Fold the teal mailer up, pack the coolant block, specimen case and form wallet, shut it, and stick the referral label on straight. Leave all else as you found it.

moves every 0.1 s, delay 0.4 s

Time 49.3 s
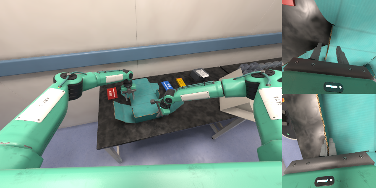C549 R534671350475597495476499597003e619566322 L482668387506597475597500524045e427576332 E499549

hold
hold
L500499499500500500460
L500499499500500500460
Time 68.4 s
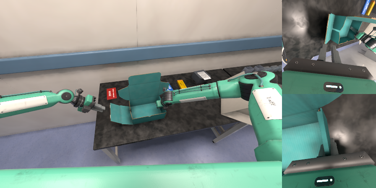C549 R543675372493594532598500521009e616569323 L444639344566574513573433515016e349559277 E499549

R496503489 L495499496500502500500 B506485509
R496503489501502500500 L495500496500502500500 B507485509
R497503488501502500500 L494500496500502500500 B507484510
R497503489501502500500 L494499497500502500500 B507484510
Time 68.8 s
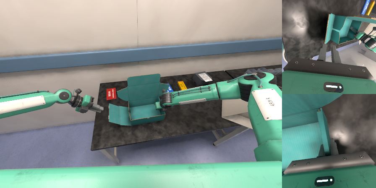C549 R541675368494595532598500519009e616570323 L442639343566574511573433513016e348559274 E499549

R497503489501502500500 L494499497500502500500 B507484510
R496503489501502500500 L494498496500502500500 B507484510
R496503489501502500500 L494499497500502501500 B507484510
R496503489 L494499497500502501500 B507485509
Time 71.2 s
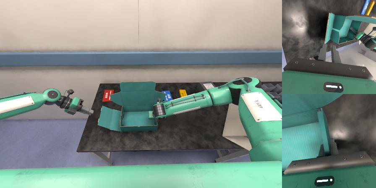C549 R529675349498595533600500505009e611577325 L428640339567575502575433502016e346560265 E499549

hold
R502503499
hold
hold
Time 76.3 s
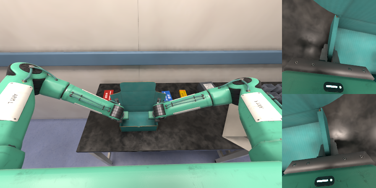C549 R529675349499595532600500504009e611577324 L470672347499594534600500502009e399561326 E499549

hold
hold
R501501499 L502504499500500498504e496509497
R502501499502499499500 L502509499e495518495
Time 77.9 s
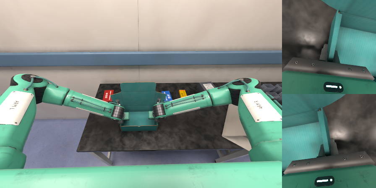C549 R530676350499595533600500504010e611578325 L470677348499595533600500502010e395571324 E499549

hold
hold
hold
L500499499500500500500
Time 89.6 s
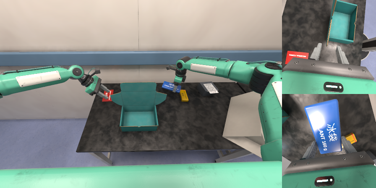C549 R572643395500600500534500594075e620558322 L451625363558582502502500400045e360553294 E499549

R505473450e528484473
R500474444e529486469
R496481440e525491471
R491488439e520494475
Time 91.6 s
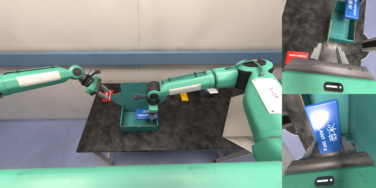C549 R517646340501600499495501600075e607559329 L451625363558582502503500400045e361553295 E499549

hold
hold
hold
hold
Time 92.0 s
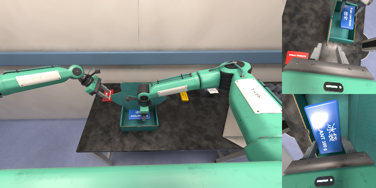C549 R508651342500600500495500600075e595564333 L452625363558582502503500400045e361553295 E499549

hold
R501499500
hold
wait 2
R501507499
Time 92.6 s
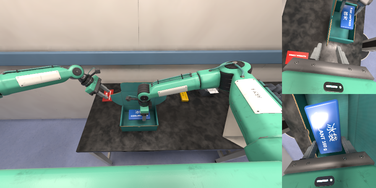C549 R509651342500600500495500600075e595564333 L451625363558582502502500400045e361553295 E499549

R501516499
R502528499
R501536501
R501539500e491523498
R501536500e490520498
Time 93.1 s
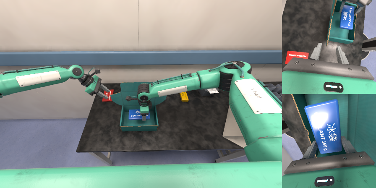C549 R508652342500600500495500600075e595565333 L451625363558582502502500400045e361553295 E499549

R501528499
R501518499
R501507499
hold
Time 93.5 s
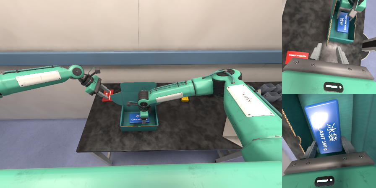C549 R509667343501600499495501600075e593573332 L451625363558582502503500400045e361553295 E499549

hold
R501500499
R500501499
R501502499
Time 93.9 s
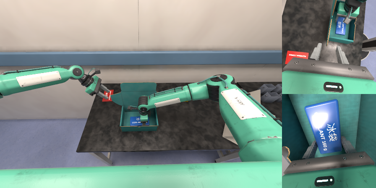C549 R509676343500600500495500600075e591579332 L451625363558582502503500400045e361554295 E499549

hold
hold
R501499499
hold
hold
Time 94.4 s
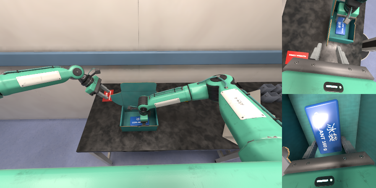C549 R509676343501600500495500600075e591579332 L451625363558582502502500400045e361554295 E499549

hold
hold
hold
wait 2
R501499499500500500516
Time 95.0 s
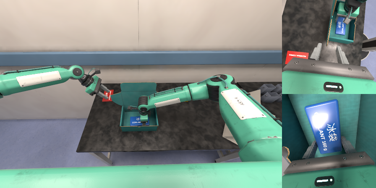C549 R509676343500600500495500600075e591579332 L452625363558582502502500400045e361554295 E499549

R501500499
R501501499
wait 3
R500494499
R500474498
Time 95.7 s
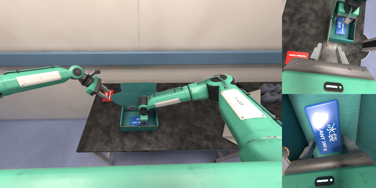C549 R509677343501600500495500600091e591579332 L451625363558582502502500400045e361554295 E499549

R501455497
R501446497e509469504
R503447497e512469502
R511455495e518474498
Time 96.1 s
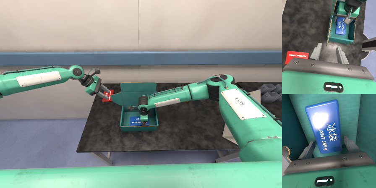C549 R509675343501600500495500600091e591579332 L451625363558582502503500400045e361554295 E499549

R523465493e525478494
R541479490e538484487
R555491487e550489479
R561496485e556492472
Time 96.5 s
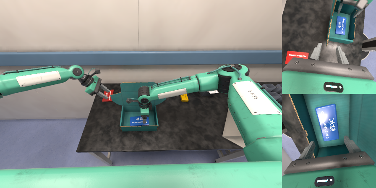C549 R509653342500600500495500600091e595567333 L452625363558582502502500400045e361554295 E499549

R562496485e556492467
R561497485e553493463
R559498488499502500500e549495460
R554498497500506500500e541494462
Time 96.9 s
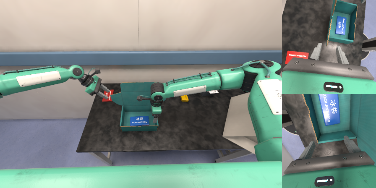C549 R528645337500600500495500600091e612559327 L452625363558582502502500400045e361554295 E499549

R548499509500512499500
R539500526500520499500
R532502540500527500500
R528503548500531500500
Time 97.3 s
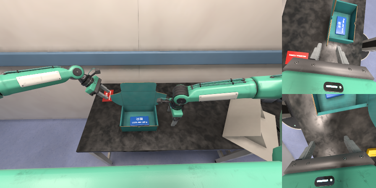C549 R553644332500600500497500600091e635556311 L451625363558582502503500400045e360553295 E499549

R527503551500533499500e494503507
R526503552500533499500e490500512
R525502552500533500500
R525502551501533500500
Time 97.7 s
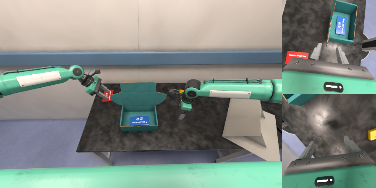C549 R569645345499600500529500596091e644556301 L451625363558582502503500400045e360554295 E499549

R526503551501533499500
R525503551501533499500
R525503552501533500500e476508523
R525503552501533500500e472508525
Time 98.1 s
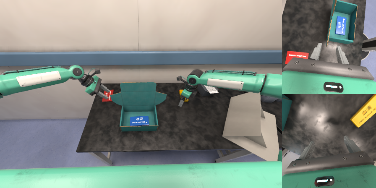C549 R581646368499600499572501570091e641556304 L451625363558582502503500400045e360554295 E499549

R524506548500531499500e468512525
R518514536500523499500e469517522
R511524523501515499500
R505533510501507499500
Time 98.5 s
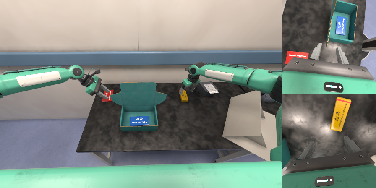C549 R592648390499600499596501527091e634560311 L451625363558582502503500400045e360553295 E499549

R501535502
R499527499501500500500
R500517498
hold
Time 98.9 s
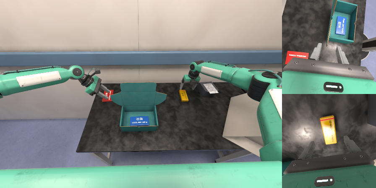C549 R599656404499600499600501497091e623566319 L451625363558582502503500400045e360553295 E499549

R500502498
hold
hold
hold
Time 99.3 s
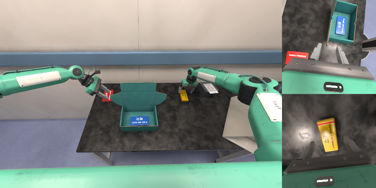C549 R599666405499600499600501496091e618573321 L451625363558582502503500400045e360553295 E499549

hold
R499498499
R498498498
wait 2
R500500499500500500493
R502507497
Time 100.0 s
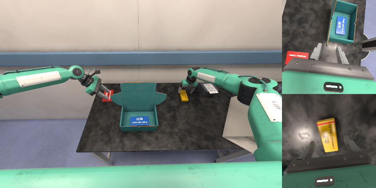C549 R599666405499600500600501496091e618574321 L451625363558582502503500400045e360553295 E499549

R503514495500499500500
R503518496e491510502
R501519498
R500515498
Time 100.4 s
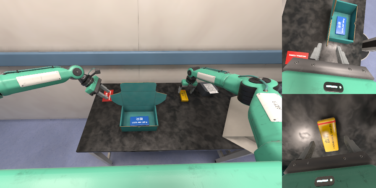C549 R599666405500600500600500496090e618574321 L451625363558582502502500400045e360553295 E499549

R499509498
R500503499
hold
hold
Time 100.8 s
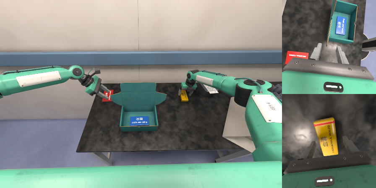C549 R600674404500600499600500497084e616577321 L451625363558582502503500400045e360553295 E499549

R500498498500500500460
R500498499500500500460
R500499499501500500460
R500499498501500500460
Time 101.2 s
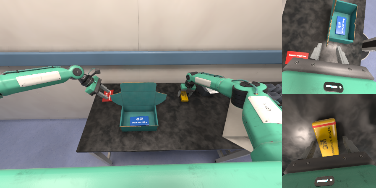C549 R599677404499600500600501497084e615579321 L451625363558582502502500400045e360553295 E499549

R500499498500500500490
R501495499500500500490
R500488499500500500490
R500478499
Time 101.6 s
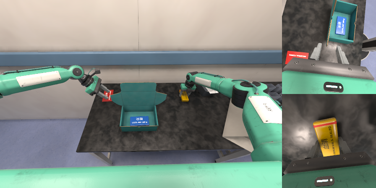C549 R599676404499600500600501497055e615579321 L451625363558582502503500400045e360553295 E499549

R500472499
R500475499
R500483499
hold
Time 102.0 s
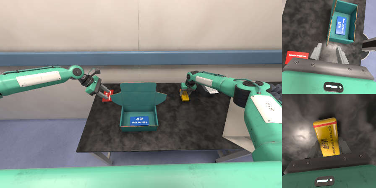C549 R600674403500600500600500497055e616578321 L451625363558582502502500400045e360553294 E499549

R500497499
hold
hold
R500490498e498493503
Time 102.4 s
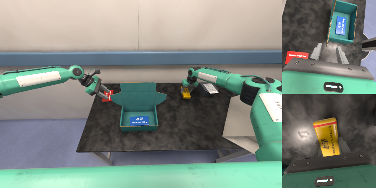C549 R600665404500600500600500497055e620573320 L451625363558582502503500400045e360554295 E499549

R500480498
R500465498
R499457495500498500500
R495458486500491500500
R491468474500484500500
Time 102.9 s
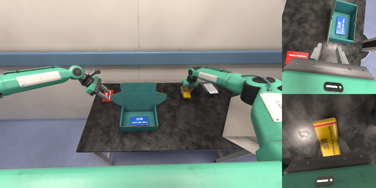C549 R599664403500600500600500497055e620571320 L451625363558582502502500400045e360553295 E499549

R487481461500476500500e523485483
R484492451499469501500e525489478
R482498446499466501500e523494478
R481499445499465500500e521497478
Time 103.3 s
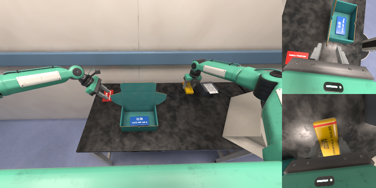C549 R599648401500600500600500503055e627562316 L451625363558582502502500400045e360554295 E499549

R481499444500465500500e519496479
R481500444499465500500e517497480
R481500444499465501500e513497484
R481500444499465501500
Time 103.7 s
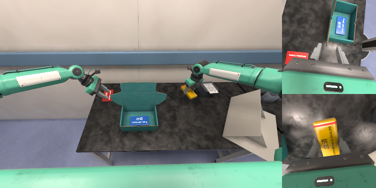C549 R592643382500600500590500543055e639557307 L451625363558582502502500400045e360553295 E499549

R481500444499465500500
R480499446500466500500
R475500453500470500500
R468500464499475500500e493499512
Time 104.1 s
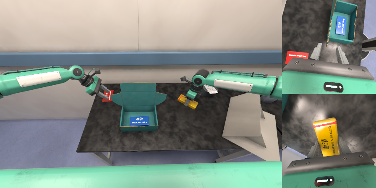C549 R584644359500600500557500582055e646555298 L451625363558582502502500400045e360554295 E499549

R456500480499484500500e478499531
R446500494500492500500
R439501503500497500500
R436500507
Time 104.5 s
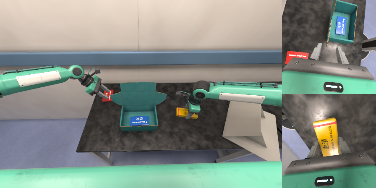C549 R575643337500600501512499599055e650555293 L451625363558582502502500400045e360553295 E499549

R436500508e445506545
R436500509e444506540
R437500509e443509534
R437502508e443510529
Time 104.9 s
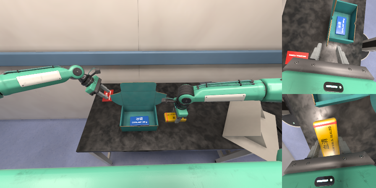C549 R553644333501600500495500600055e637557309 L451625363558582502503500400045e360554295 E499549

R442507508e445512523
R450512508e450512517
R464513507
R478511505
